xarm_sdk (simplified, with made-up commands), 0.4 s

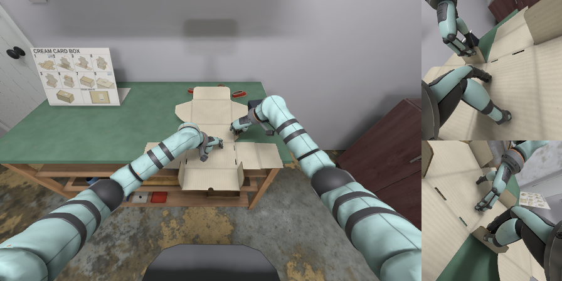R 600 -110 884, 27 0 -96, 0 100 0, 0, tips 11 31 104, 17 42 104, 4 42 105. L 530 -4 833, 2 -2 -100, -67 74 -3, 81, tips 14 6 102, 18 -89 104, 4 -90 105. Base. Head 1 44. Camera 126 1 1390, 65 1 -76, 1 -100 0
right.set_servo_cartesian([599.9, -109.8, 883.9, 179.9, 15.6, -180.0])
right.set_gripper_position(0)
right.move_thumb(10.7, 31.2, 103.9)
right.move_index(17.2, 41.8, 104.4)
right.move_middle(3.6, 41.8, 104.7)
left.set_servo_cartesian([530.1, -4.0, 833.0, -178.5, 0.1, -138.1])
left.set_gripper_position(850)
left.move_thumb(13.8, 6.5, 101.8)
left.move_index(17.6, -88.9, 104.1)
left.move_middle(3.8, -89.6, 105.0)
base.move(0.0, 0.0, 0.0)
head.move(0.7, 43.8)

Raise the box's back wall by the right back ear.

right.set_servo_cartesian([575.9, -109.3, 880.4, 179.9, 15.1, -179.9])
right.move_thumb(15.2, 49.2, 96.8)
right.move_index(16.4, 33.9, 100.6)
right.move_middle(4.1, 33.8, 101.6)
left.set_servo_cartesian([530.2, -1.6, 823.7, -180.1, 0.0, -137.8])
left.set_gripper_position(846)
left.move_thumb(13.5, 5.8, 102.0)
left.move_index(18.2, -89.5, 104.0)
left.move_middle(1.6, -89.6, 106.3)
base.move(-0.1, 0.0, 0.0)
